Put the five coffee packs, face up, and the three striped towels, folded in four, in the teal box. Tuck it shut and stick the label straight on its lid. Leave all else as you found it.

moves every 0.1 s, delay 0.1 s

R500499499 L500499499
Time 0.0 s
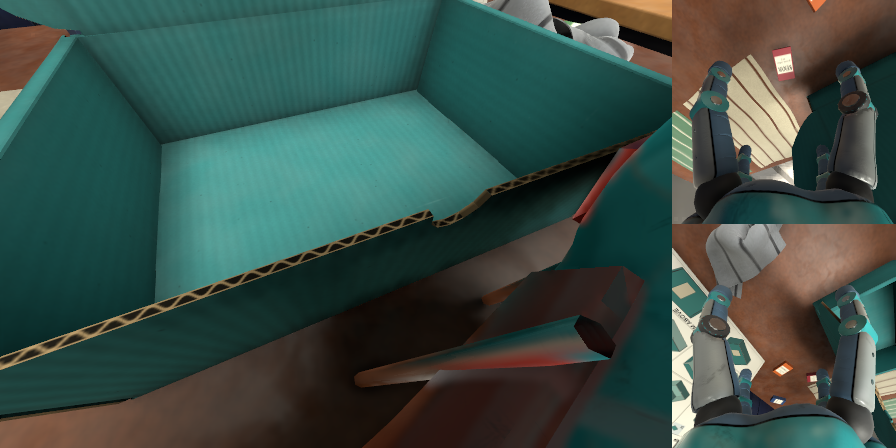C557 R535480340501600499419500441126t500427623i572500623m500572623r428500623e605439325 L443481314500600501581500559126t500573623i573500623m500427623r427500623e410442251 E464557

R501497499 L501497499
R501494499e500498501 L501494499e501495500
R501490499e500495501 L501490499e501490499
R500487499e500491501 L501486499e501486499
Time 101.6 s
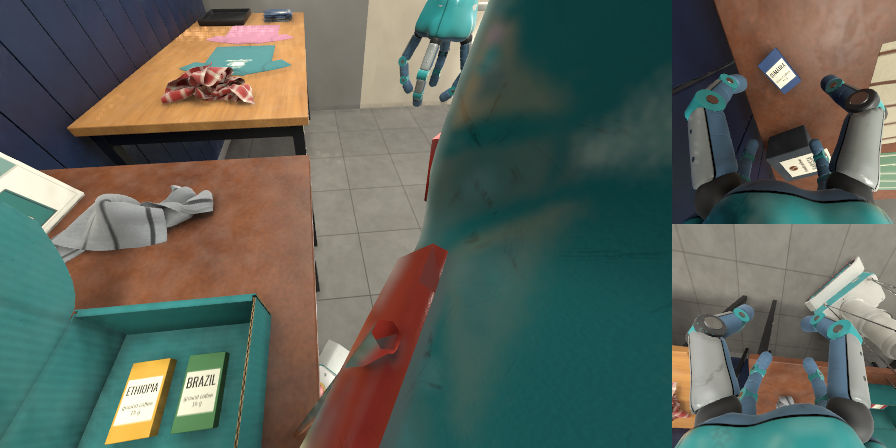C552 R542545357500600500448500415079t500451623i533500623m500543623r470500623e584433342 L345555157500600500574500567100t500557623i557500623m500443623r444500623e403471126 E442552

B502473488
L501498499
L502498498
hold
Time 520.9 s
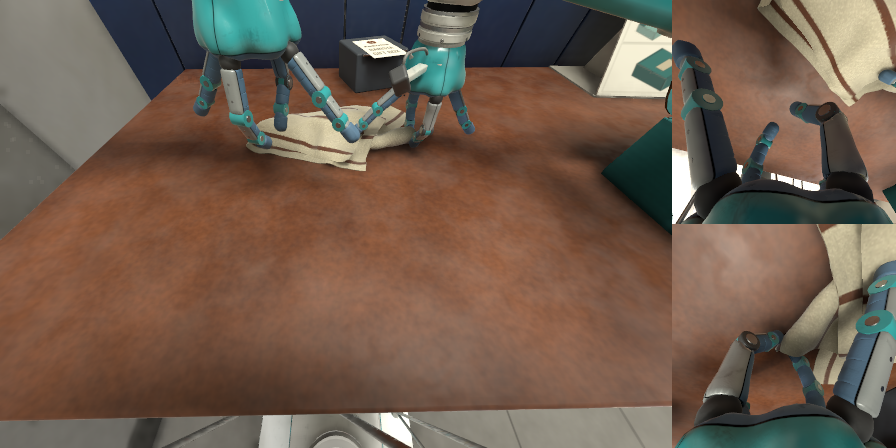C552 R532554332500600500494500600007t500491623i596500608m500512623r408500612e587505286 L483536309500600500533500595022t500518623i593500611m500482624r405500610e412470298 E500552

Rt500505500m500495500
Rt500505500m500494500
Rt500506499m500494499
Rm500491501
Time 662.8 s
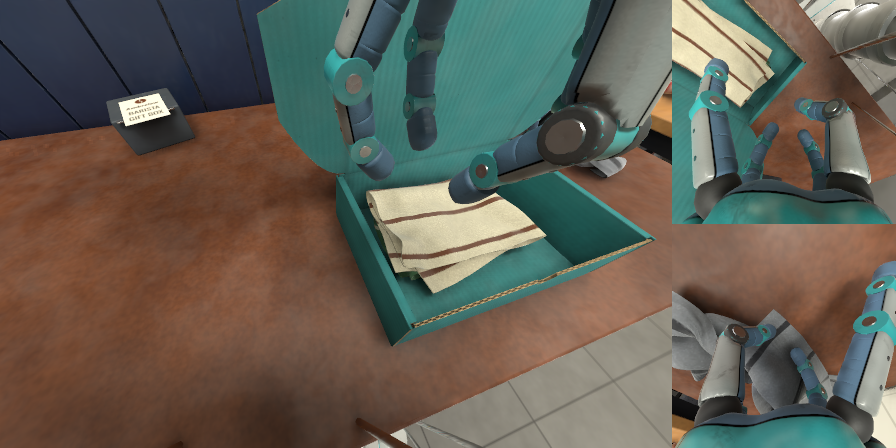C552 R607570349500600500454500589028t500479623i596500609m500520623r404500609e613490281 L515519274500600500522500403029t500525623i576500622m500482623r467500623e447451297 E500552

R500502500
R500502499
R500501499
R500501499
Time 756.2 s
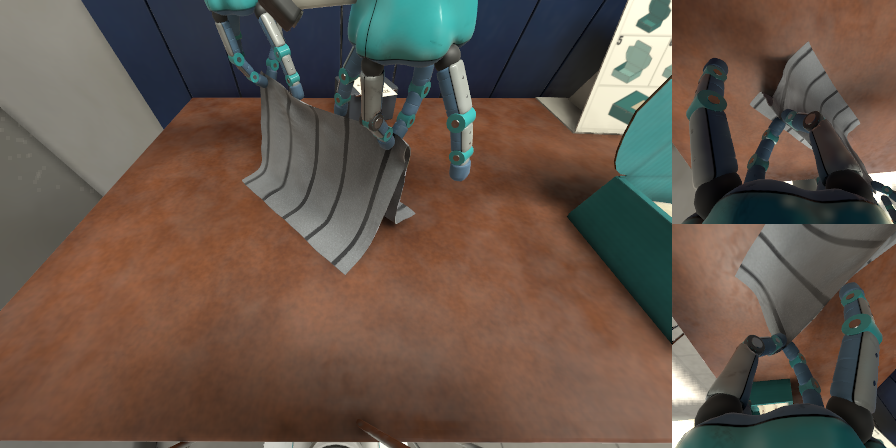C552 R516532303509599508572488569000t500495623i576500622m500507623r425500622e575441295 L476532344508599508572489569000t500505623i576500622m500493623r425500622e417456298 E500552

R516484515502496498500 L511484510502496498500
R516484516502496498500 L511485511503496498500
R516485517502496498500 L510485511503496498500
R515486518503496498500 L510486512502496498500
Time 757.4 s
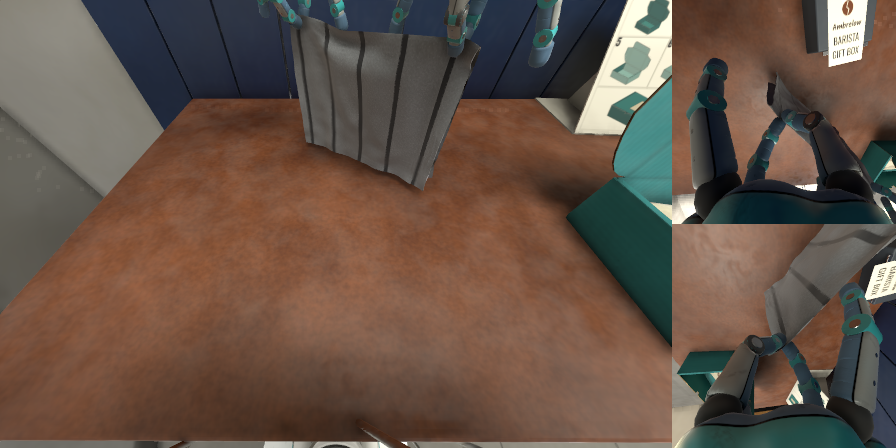C552 R533519323514597518560477577000t500494623i576500622m500506622r425500622e588435291 L488519358513598517560478577000t500505623i576500622m500493623r425500622e430454299 E500552

hold
hold
hold
hold
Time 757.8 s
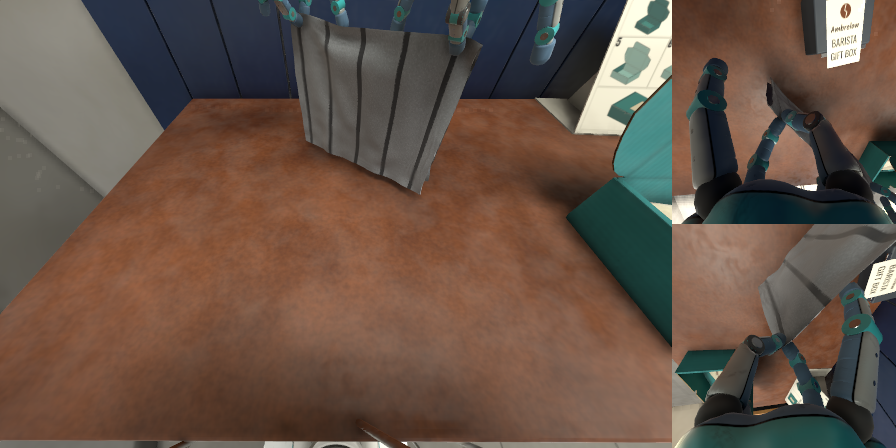C552 R533519323514597518560477577000t500494623i576500622m500506622r425500622e588435291 L488519358514598517560478577000t500505623i576500622m500493623r425500622e430454299 E500552

R499499499
hold
hold
hold
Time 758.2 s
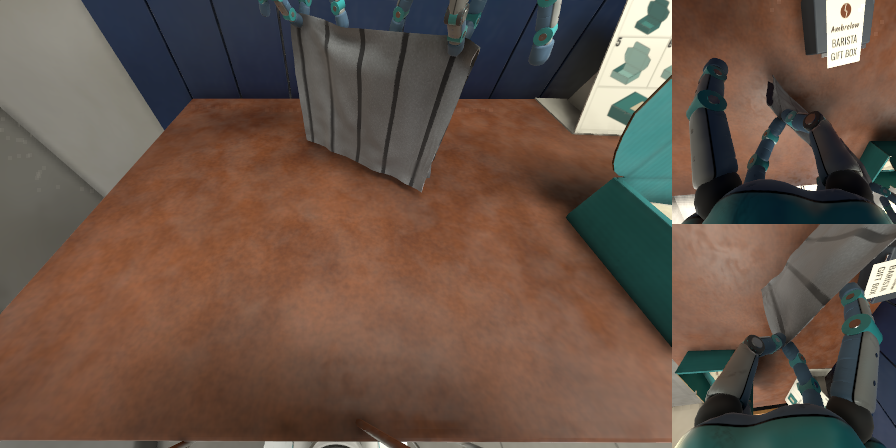C552 R533519323514597518560477577000t500494623i576500622m500506622r425500622e588435291 L488519358514598517560478577000t500505623i576500622m500493623r425500622e430454299 E500552

hold
hold
hold
hold
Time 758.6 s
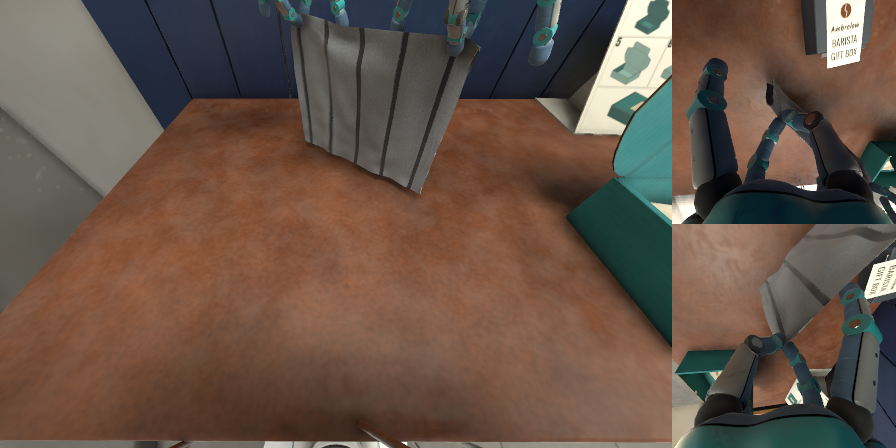C552 R533519323514597518560477577000t500494623i576500622m500506622r425500622e588435291 L488519358514598517560478577000t500505623i576500622m500493623r425500622e430454299 E500552

hold
hold
hold
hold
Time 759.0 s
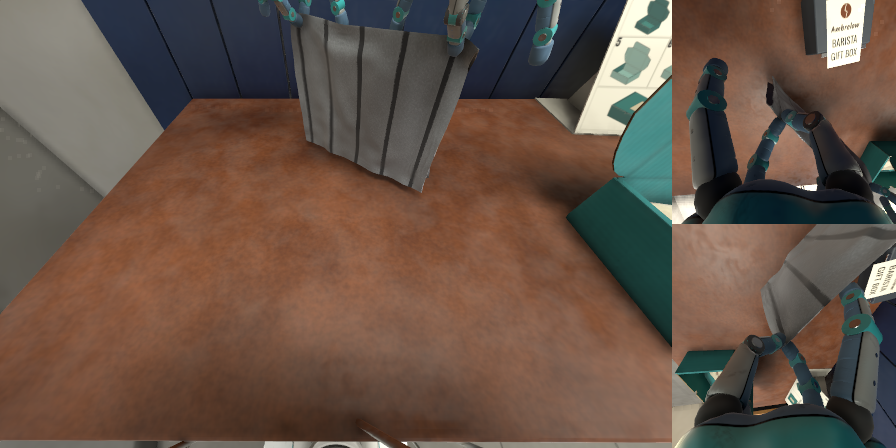C552 R533519323514597518560477577000t500494623i576500622m500506622r425500622e588435291 L488519358514598517560478577000t500505623i576500622m500493623r425500622e430454299 E500552

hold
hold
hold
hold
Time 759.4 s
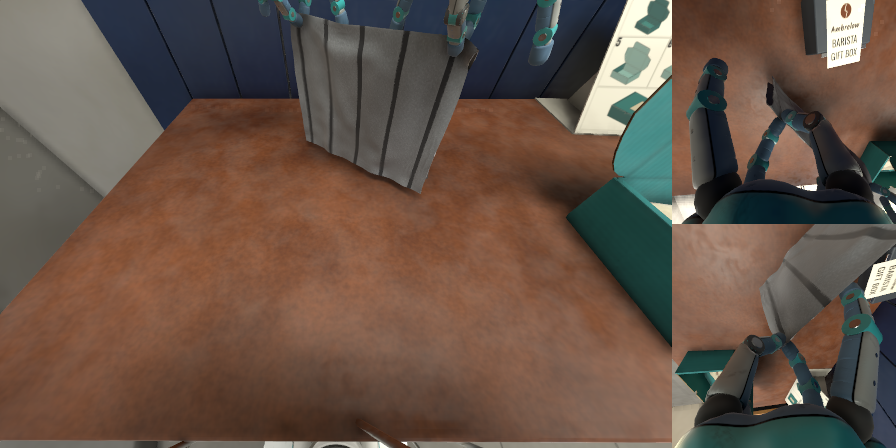C552 R533519323514597518560477577000t500494624i576500622m500506622r425500622e588435291 L488519358514598517560478577000t500505623i576500622m500493623r425500622e430454299 E500552

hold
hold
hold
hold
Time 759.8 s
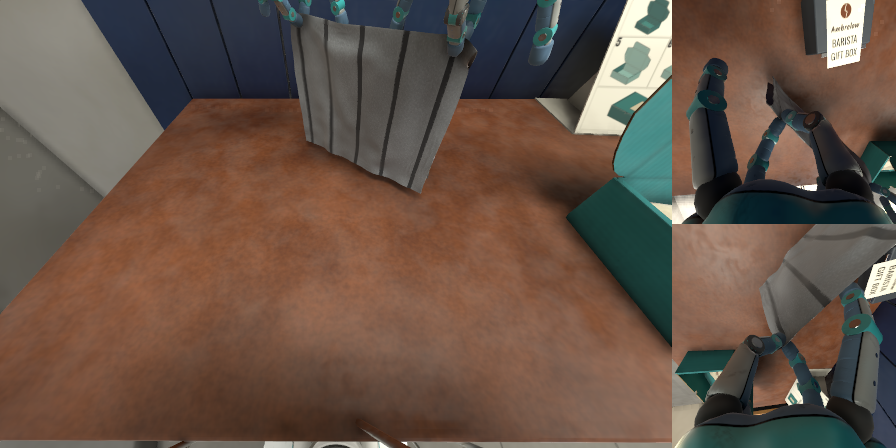C552 R533519323514597518560477577000t500494624i576500622m500506622r425500622e588435291 L488519358514598517560478577000t500505623i576500622m500493623r425500622e430454299 E500552

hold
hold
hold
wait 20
R498501496 L498501497
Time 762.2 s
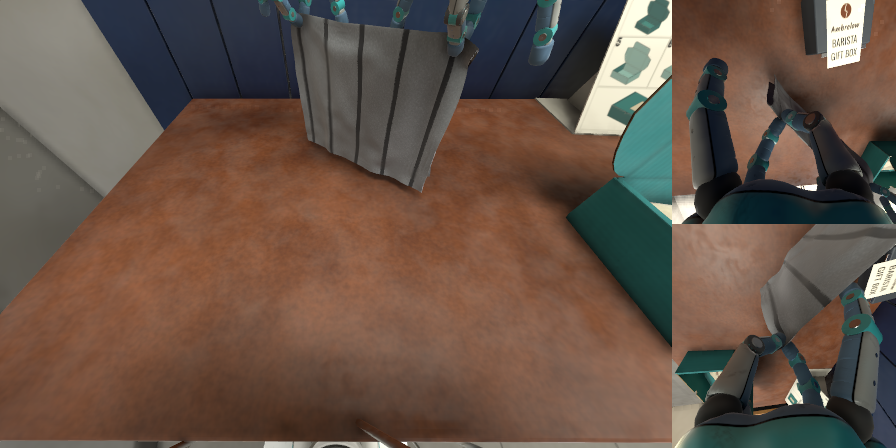C552 R533519323514597518560477577000t500494624i576500622m500505622r425500622e588435291 L488519358514598517560478577000t500505623i576500622m500493623r425500622e430454299 E500552

R496504494 L496504494
R494507491e495500501 L493507491
R492509488e492501502 L491509488
R490512486e490505504 L490511486
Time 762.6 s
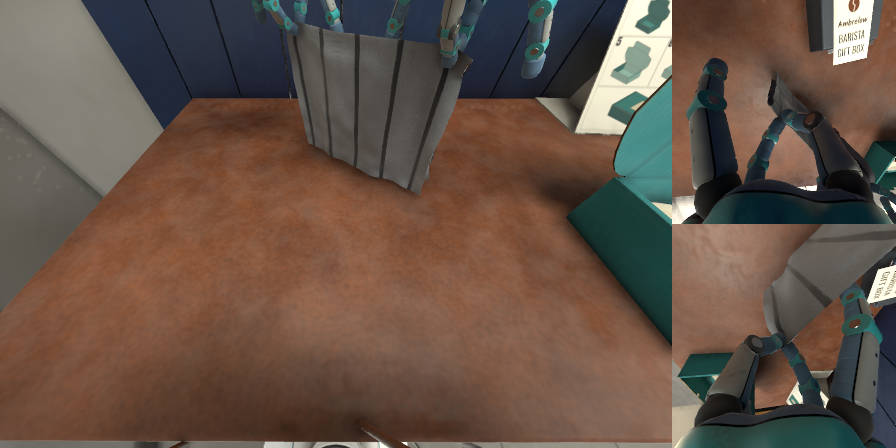C552 R531522320514597518560477577000t500494624i576500622m500505622r425500622e585436292 L486522355514598517560478577000t500505623i576500622m500493623r425500622e425454299 E500552

R490514486e490507505 L489513485
R490515486e489508505 L489515485
R489515485e488507504 L490515486
R490516486 L490515486
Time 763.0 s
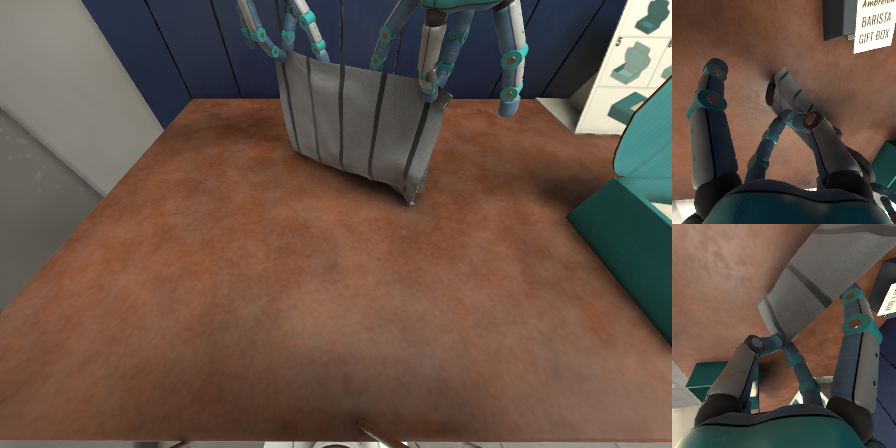C552 R526530314514597518560477577000t500494624i576500622m500505622r425500622e580439294 L481529349514598517560478577000t500505623i576500622m500493623r425500622e418455298 E500552

R490516486 L489515486
R490516486 L490515486
R491516486 L490516486
R491516487 L490516486
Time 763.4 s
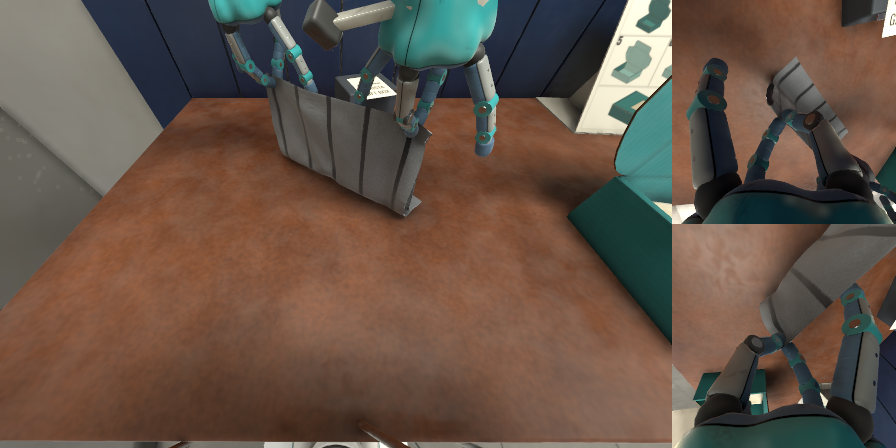C552 R521537308514597518560477577000t500494624i576500622m500505622r425500622e575444296 L476536343514598517560478577000t500505623i576500622m500493623r425500622e412457297 E500552

R490516487 L490516487
R490516487 L490516487
R491517487 L490517486
R491517487 L490516486500500501500
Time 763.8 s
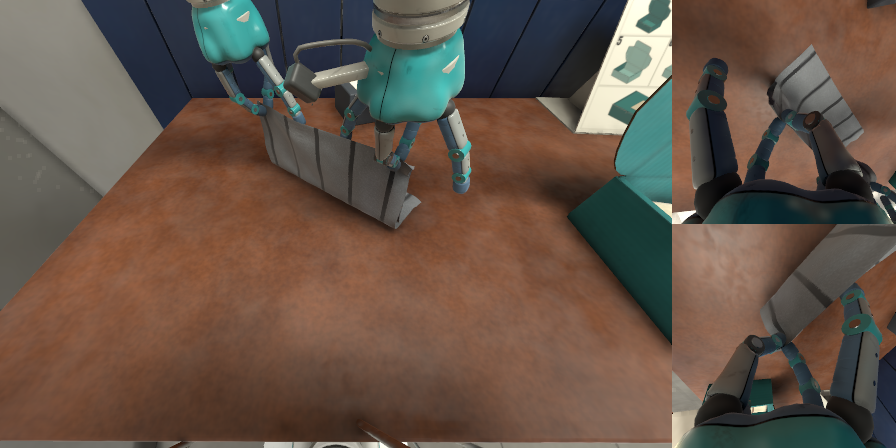C552 R517545303514597518560477576000t500494624i576500622m500505622r425500622e569450297 L472544338514598517560478577000t500505623i576500622m500493623r425500622e408460296 E500552

R490516487 L490515486
R490516486e485511501 L490516486
R490515486 L490516486
R490515486 L490515486e492504497
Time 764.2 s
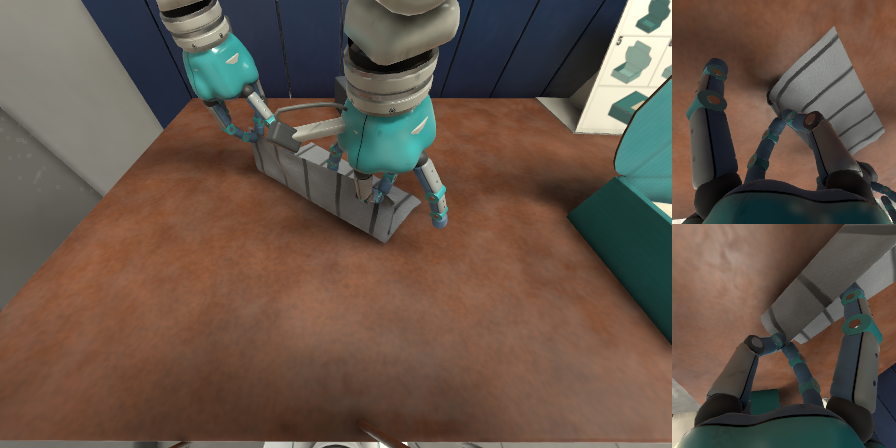C552 R513553297514597518560477577000t500494624i576500622m500505622r425500622e562455298 L467552332513598517560478577000t500505623i576500622m500493623r425500622e404463295 E500552

R490515486 L489515485e492505497
R490515486 L489514485e490505496
R489514485 L489513485e490506496
R488513484 L488512484e491507496
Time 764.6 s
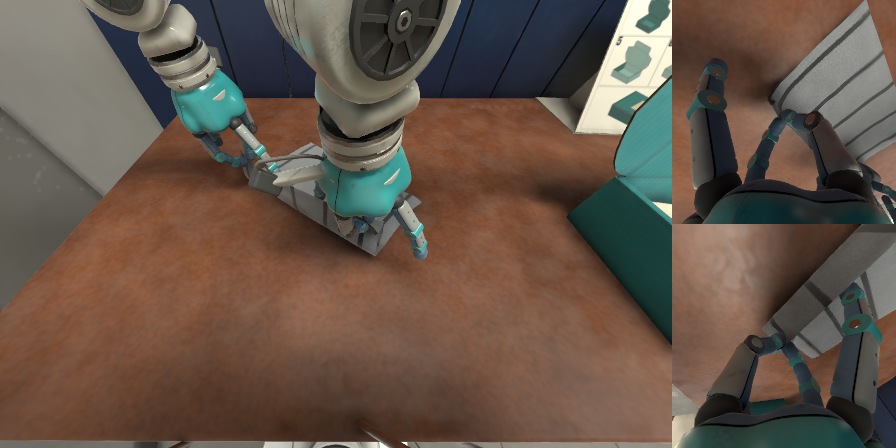C552 R508560291514597518560477577000t500494624i576500622m500505622r425500622e555462297 L463558326513598517560478577000t500505623i576500622m500493623r425500622e401465293 E500552

R488512484 L488512483e489505495
R488511484 L488511484
R488511483 L487511482
R487509483 L487509483
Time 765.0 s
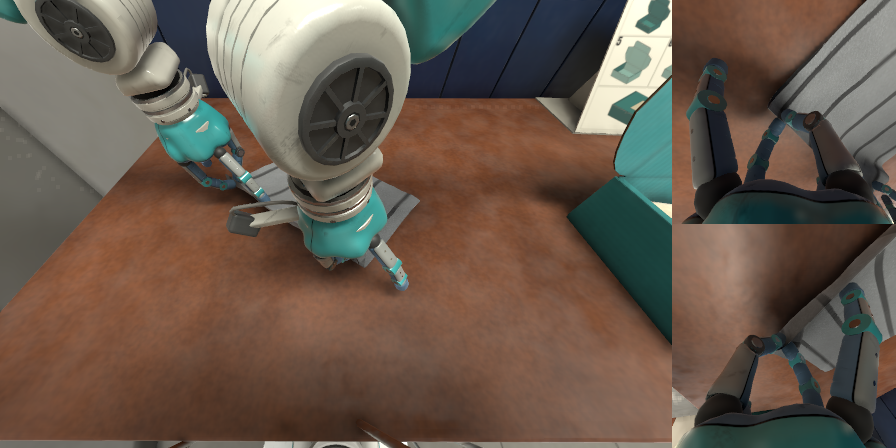C552 R502566284514597518560477576000t500494624i576500622m500505622r425500622e548468296 L457564318513598517560478577000t500505623i576500622m500493623r425500622e395467291 E500552

R487509482499499501500 L487508483
R488507484 L488506484499500501500
R490505487 L490505486
R493503490 L492504489
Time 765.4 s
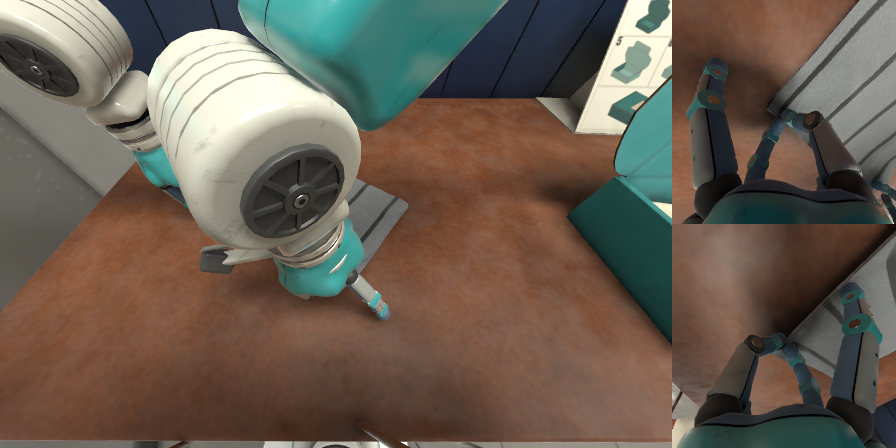C552 R497569277513598517560479577000t500494624i576500622m500505622r425500622e543473294 L452568312513598516560480577000t500505623i576500622m500493623r425500622e391470288 E500552

R495502492 L495502492
L497500496
R499500498499500500500
hold
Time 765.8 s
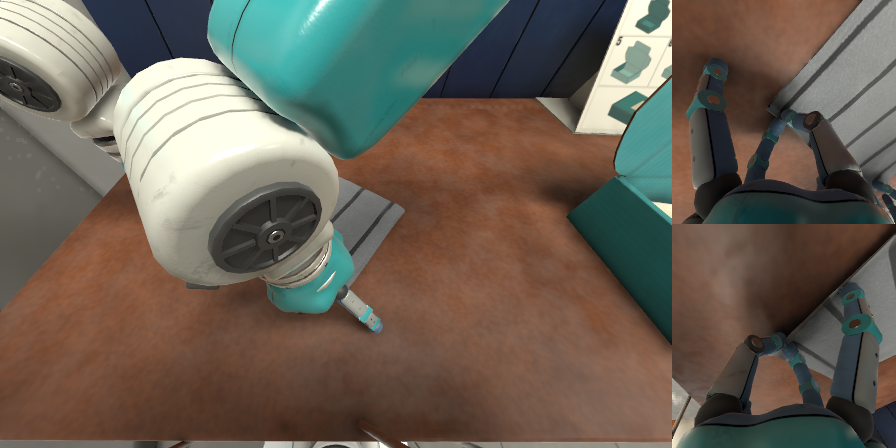C552 R496570275513598517560479577000t500494624i576500622m500505622r425500622e541474293 L450569310512598516560480577000t500505623i576500622m500493623r425500622e389470287 E500552

hold
R499498498499500501500t500516489m500480486 L499498498498500501500
R498498497497500503500t500507493i505500498m500490492r494500497 L498498497497500503500t500493494i505500498m500513491r494500497
R498499497497500503500t500490498i512500494m500509499r487500493 L498498497497500503500t500510499i513500493m500493498r486500492
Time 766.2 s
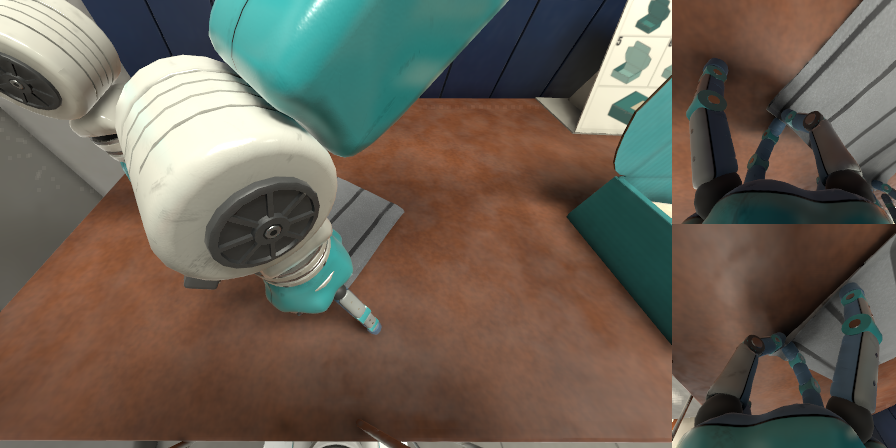C552 R495570274511598514560482578000t500493623i576500621m500505621r424500622e543474293 L450569309510599514561483578000t500506623i577500621m500493623r424500622e390470288 E500552

R498499497497500503500t500482500i515500491m500522502r485500491e503499501 L499498497497500503500t500518500i515500491m500479501r485500491
R498499496496500503500t500478501i512500492m500525503r487500492 L498499496496500503500t500523501i511500492m500476502r489500493
R498499496496500503500i509500493m500518502r490500493 L498499496496500503500t500516501i507500495m500482502r490500492
R498499496497500503500t500493500i507500494r494500495 L498499496496500502500i506500495m500492500
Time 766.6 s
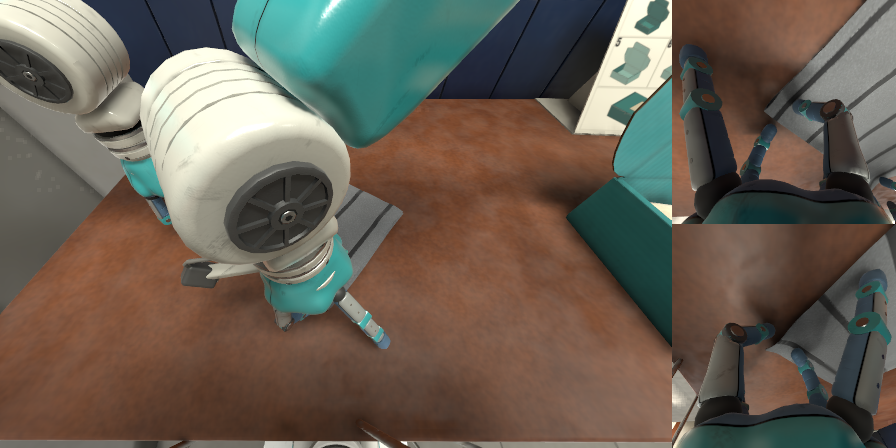C552 R494570273507599509561489578041t500473623i591500612m500527623r407500612e545475294 L449569308506599508561490579041t500527623i591500613m500473623r409500612e392469289 E500552

R498499496497500502500m500503500 L497498496497500502500t500502500i505500496e505495503
R497498496496500503500r498500498 L497498496497500503500e505497503
R497498497496500503500 L498498496496500503500e506500503
R498499497497500503500 L498499496496500503500
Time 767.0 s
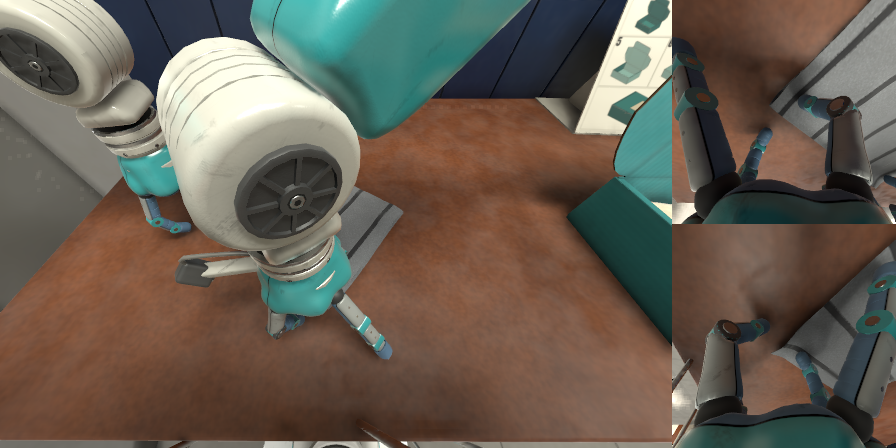C552 R493570271502600503561496579045t500471623i596500609m500529623r404500609e547475295 L447569306502600503561497579045t500529623i596500609m500471623r404500609e394467290 E500552

R498499496497500503500 L498499497497500502500
L499499497498500501500
hold
R500499499
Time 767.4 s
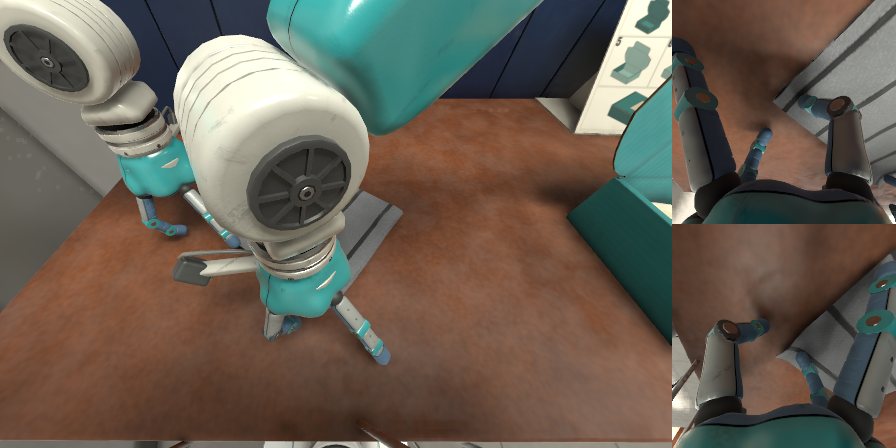C552 R492570271500600500561500579045t500471623i596500608m500529623r404500609e549476295 L447569305500600499561501579045t500529623i596500609m500471623r404500608e395467290 E500552

hold
R500498499 L500498500500500501500
R500493500498500501500 L500493501498500502500
R501487501496500503500 L501487502496500503500
R502481501494500505500 L503481503495500504500
R503477503494500505500 L504477502494501505500
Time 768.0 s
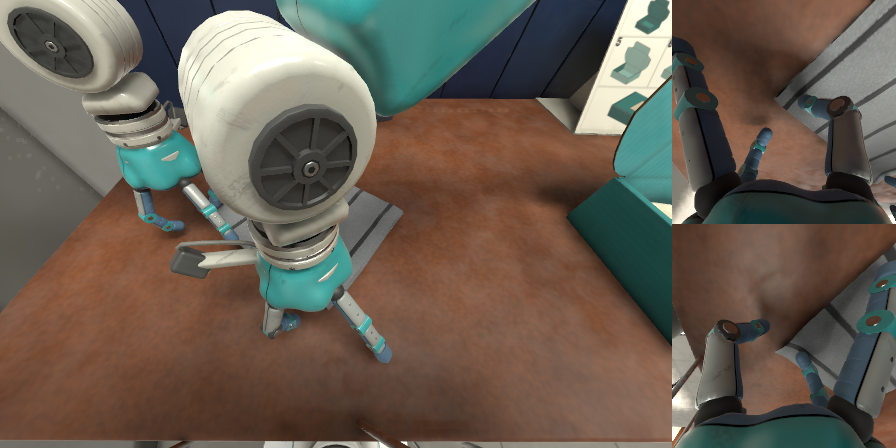C552 R492567271497600496561505579045t500471623i596500608m500529623r404500609e553474296 L447566306496600495561506579045t500529623i596500609m500471623r404500608e397464292 E500552

R508477508496497503500 L504476499496505503500
R512479512499494501500 L504478496499509500500
R513483513501492500500 L504483495501513498500
R514488513502491500500 L503488495502516497500
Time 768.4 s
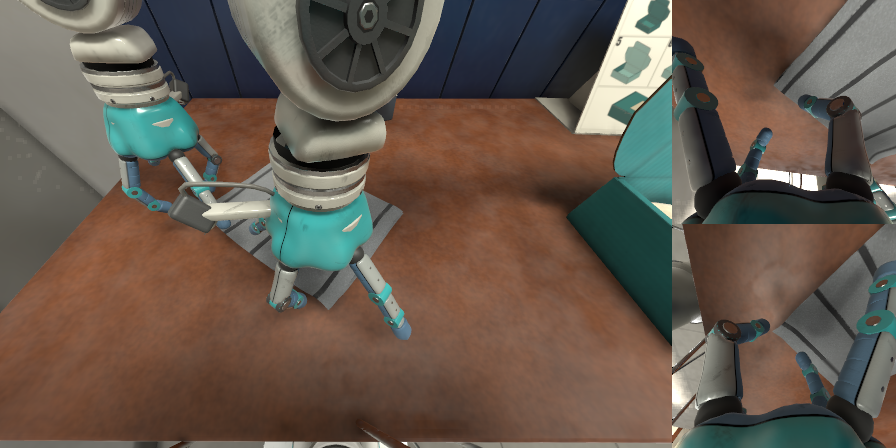C552 R496558275493599491556511582045t500471623i596500608m500529623r404500609e562468298 L449556306493599492568511572045t500529623i596500609m500471623r404500608e397459292 E500552

R513491513502490500500e511487501 L501491494503517497500e496491497
R512492512502490499500 L501493494503517497500e498490498
R511494511502490499500 L501494494502516498500e497493498
R511495512502490500500 L502495494501516498500
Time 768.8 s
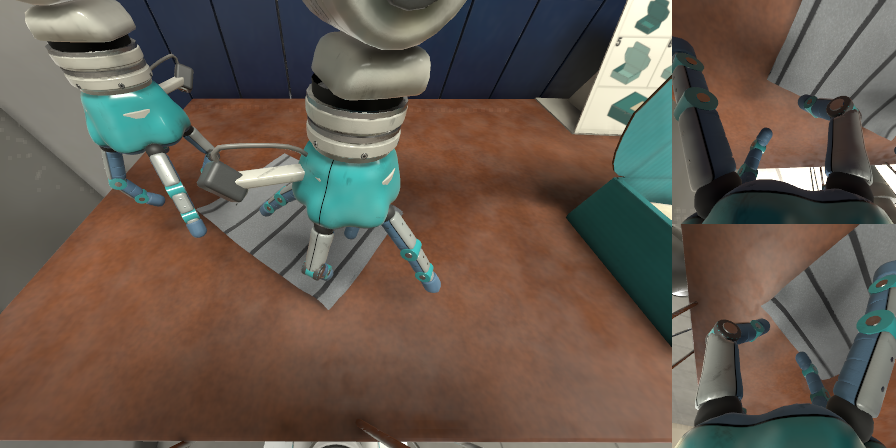C552 R502554281495600494543508590045t500471623i596500608m500529623r404500609e566463299 L450553304496600498585505552045t500529623i596500609m500471623r404500608e396455291 E500552

R510495512501490500500 L502495494502517498500
R509495512501490499500 L501495494502517498500
R508496513502490499500 L501496493501517498500
R508496513502490500500 L502496493501516498500
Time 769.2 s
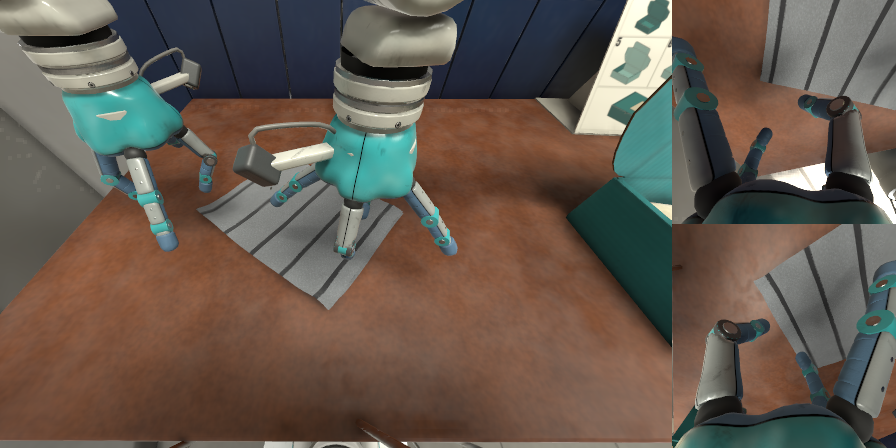C552 R506553287496600495529506596045t500471623i596500608m500529623r404500609e570460299 L450551301498600501596502529045t500529623i596500609m500471623r404500608e394454289 E500552

R507497514502490500500 L503497494501516498500
R506497515502490499500 L503497494501517498500
R503498516501489499500 L503498493501517499500
R501498517501489500500 L503498493501517500500e505495502
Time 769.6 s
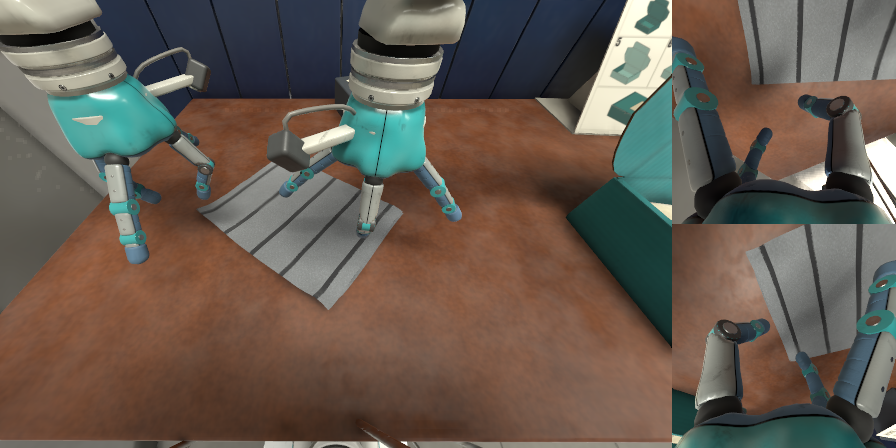C552 R509552294498600497513503599045t500471623i596500608m500529623r404500609e573460298 L451551299501600502600499503045t500529623i596500609m500471623r404500608e393453289 E500552

R500498519501490500500 L505499493500517500500
R500498521501491499500 L505499493499517500500
R498499522501491499500 L505499493499517500500
R497499523501491500500 L506498493500517501500
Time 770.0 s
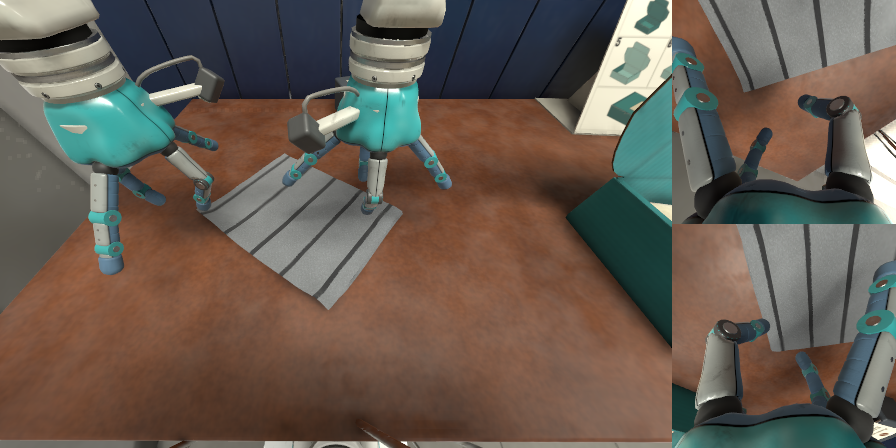C552 R509552303499600498498502600045t500471623i596500608m500529623r404500609e572461299 L453551296502600502597499477045t500529623i596500609m500471623r404500608e396452290 E500552

R498498523501491500500e495501501 L507498493500517501500
R499498523501491500500 L507499493499516500500
R497498524501490500500 L507499492499516500500
R496498524501490500500 L509499492500517501500
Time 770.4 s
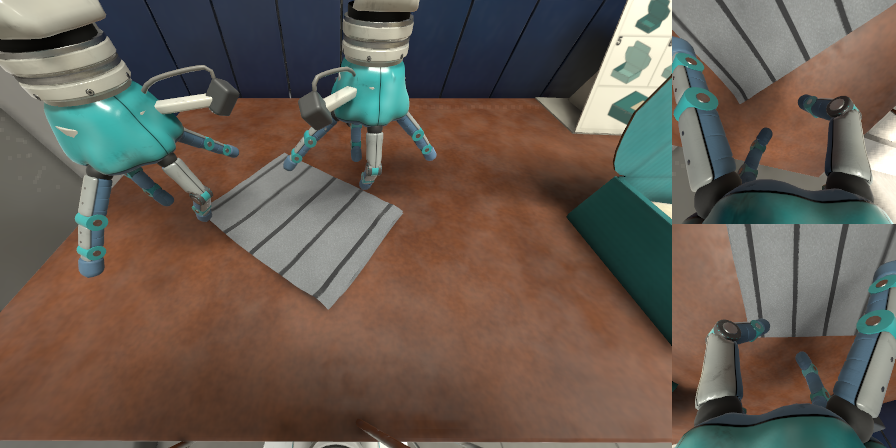C552 R509552313499600498483501599045t500471623i596500608m500529623r404500609e570462299 L456550293501600501588499453045t500529623i596500609m500471623r404500608e399452292 E500552

R497498524501489499500 L511499493500517501500
R496499523502487499500 L513498494499517501500e515498506
R494499519501485500500 L515498494499514500500e518498506
R493499514501484500500 L517500495500511500500e520499507
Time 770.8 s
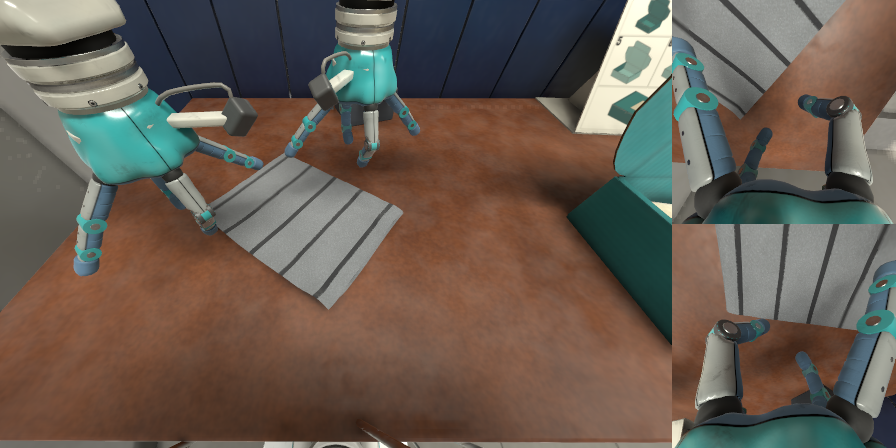C552 R507552324500600500465500594045t500471623i596500608m500529623r404500609e567465299 L462550290500600500573500432045t500529623i596500609m500471623r404500608e406451294 E500552

R491502508501484500500 L519503501500508500500e520504507
R489506502501484500500 L521506507500504500500
R489509498500486500500 L519509509
R490509497500489500500 L516509510500501500500
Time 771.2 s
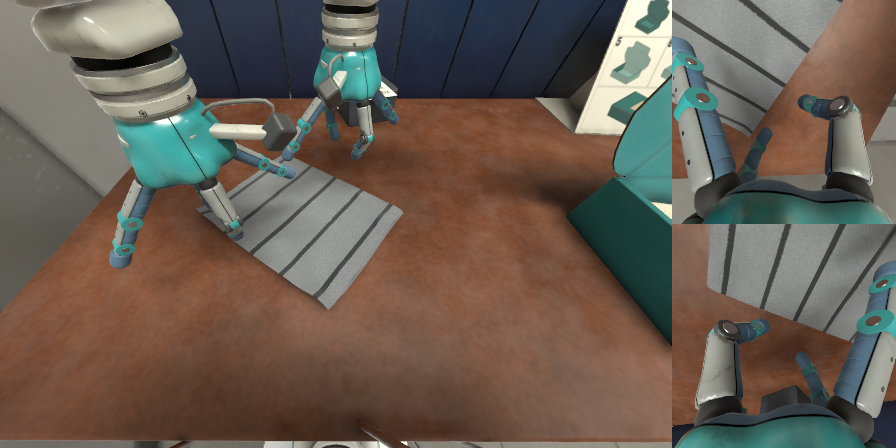C552 R503554327500600500444500583045t500471623i596500608m500529623r404500609e562469298 L470553291500600500566500425045t500529623i596500609m500471623r404500608e415454297 E500552

R491507496500492500500 L512508508
R494504497501494500500 L509505505
R497502498 L505501503
R499500498500499500500
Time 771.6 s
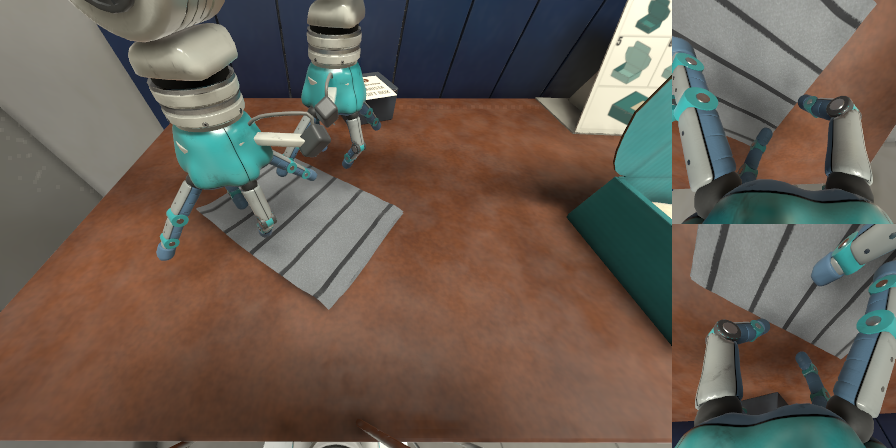C552 R499557326500600500435500576045t500471623i596500608m500529623r404500609e559472298 L475556295499600499566500425045t500529623i596500609m500471623r404500608e419457298 E500552

R500499499 L500499499
hold
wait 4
R501498500
hold
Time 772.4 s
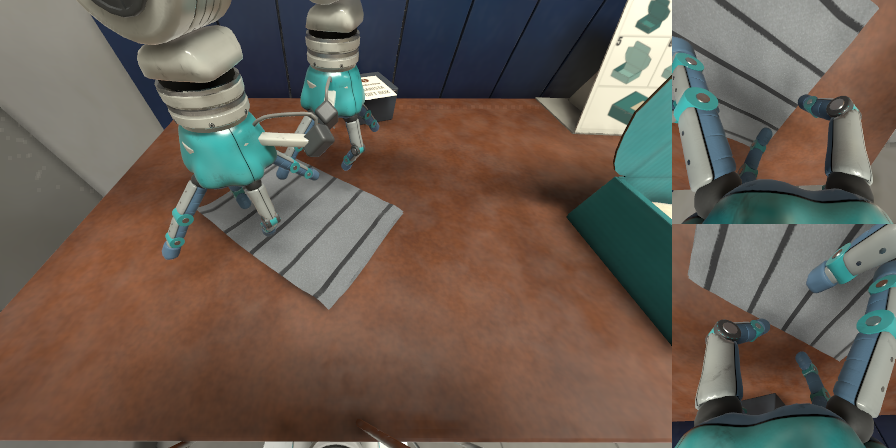C552 R499558326500600500434500575045t500471623i596500608m500529623r404500609e559472298 L475556295500600499566500425045t500529623i596500609m500471623r404500608e419457298 E500552

hold
hold
R498506497 L500506498500499500500
R496513495500499500500 L500513498
